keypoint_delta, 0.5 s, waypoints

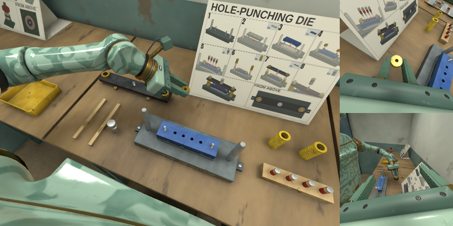R 383 100 177, -91 9 39, 35 -30 89, 110. L 41 382 340, 77 64 4, 6 -1 -100, 27. Base. Camera 1330, 0 84 55, 100 0 0

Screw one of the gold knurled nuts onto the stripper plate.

R500500500 L536485411482500453507501437
